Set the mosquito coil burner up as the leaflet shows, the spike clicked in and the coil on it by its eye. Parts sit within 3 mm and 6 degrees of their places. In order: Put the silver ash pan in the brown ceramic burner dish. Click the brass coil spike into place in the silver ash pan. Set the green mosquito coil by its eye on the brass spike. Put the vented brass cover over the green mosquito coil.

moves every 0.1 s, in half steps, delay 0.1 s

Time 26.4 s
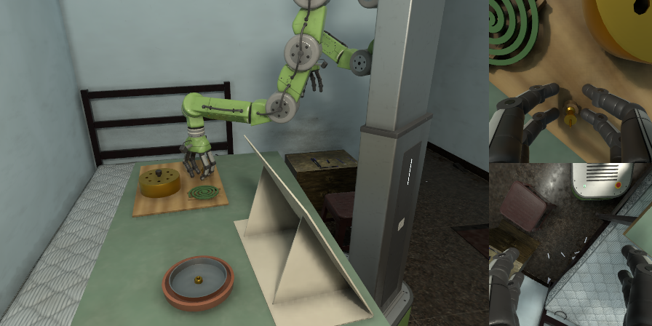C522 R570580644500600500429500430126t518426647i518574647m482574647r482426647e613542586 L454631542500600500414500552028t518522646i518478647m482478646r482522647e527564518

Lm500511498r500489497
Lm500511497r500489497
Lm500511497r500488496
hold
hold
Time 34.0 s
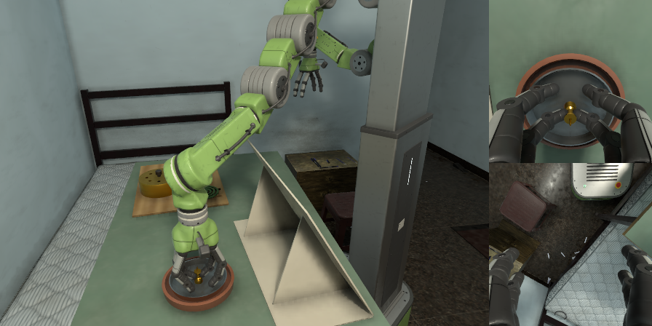C522 R570580644500600500429500430126t518426647i518574647m482574647r482426647e613542586 L469629400500600499405500468028t518522646i518478647m482490645r482511645e510538460

hold
hold
L501496502m500504499r500495498
Lm500499500r500499500
Lt500501500i500499500r500501500
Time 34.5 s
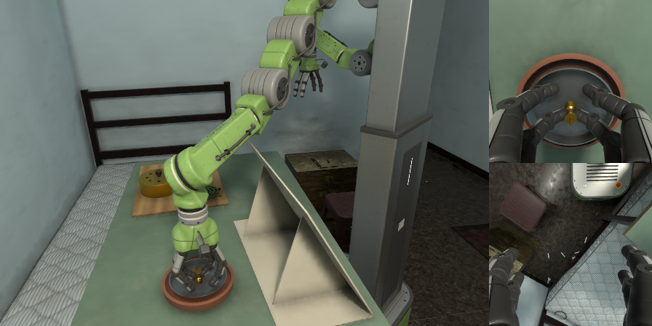C522 R570580644500600500429500430126t518426647i518574647m482574647r482426647e613542586 L469629400500600498405500468028t518522646i518478647m482490645r482511645e510539460

L503492501t500502500i500498500m500498500r500502500
L503498501t500503500i500497500m500498500r500502500
Lt500504500i500496500m500498499r500503499
Lt500508500i500492500m500487500r500513500
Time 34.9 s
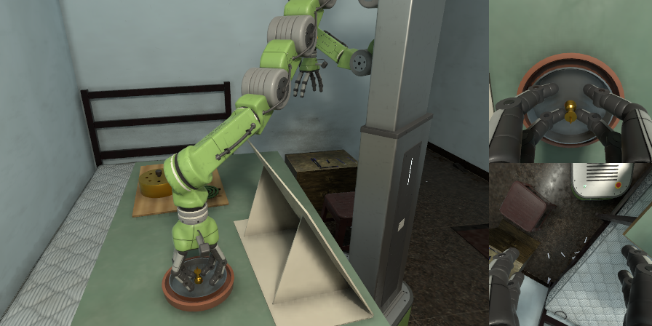C522 R570580644500600500429500430126t518426647i518574647m482574647r482426647e613542586 L469629400500600498405500468031t518524646i518477647m482488646r482513646e510539460

Lt500513500i500487500m500479501r500520501
L501498502t500517500i500483500m500475501r500524501
Lt500518500i500482500m500476501r500523501
Lt500518500i500481500m500478500r500521500
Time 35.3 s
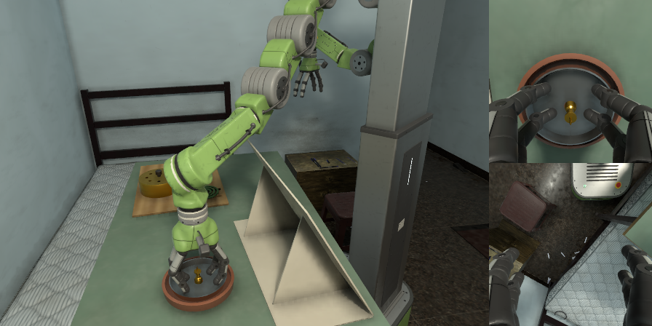C522 R570580644500600500429500430126t518426647i518574647m482574647r482426647e613542586 L469629400500600499405500468056t518536647i518465647m482470646r482530647e510539460

Lt500519500i500480500m500480500r500520500
Lt500520500i500478499m500485500r500515500
Lt500521499i500476498
Lt500525497i500473497
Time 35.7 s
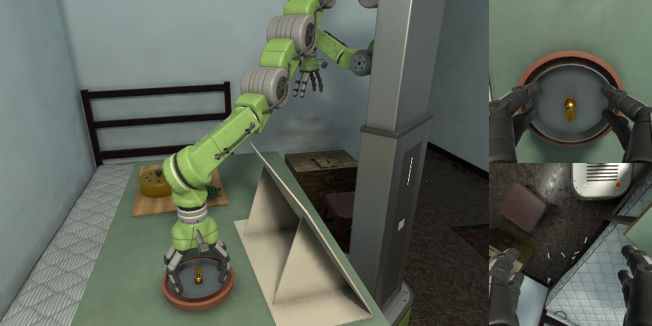C522 R570580644500600500429500430126t518426647i518574647m482574647r482426647e613542586 L469629401500600499405500468075t518546648i518456648m482446647r482554647e510539460

Lt500527495i500471495
Lt501530493i500468494m500497499
Lt501531493i500465493
Lt501531492i500464491m500496499
